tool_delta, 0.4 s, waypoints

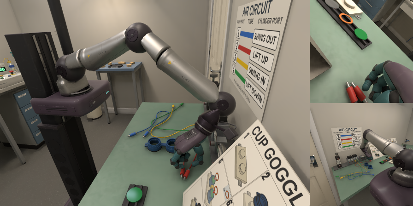R 79 433 396, 1 100 -7, -99 0 -14, 14, tips 17 26 106, 17 67 107, 7 43 74, -10 40 66, -21 39 60. Base. Camera 454, -3 43 90, 100 7 0

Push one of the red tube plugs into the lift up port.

R487494500502500476499t500500501i499500500m500500500r500500500l501500499 B500500500
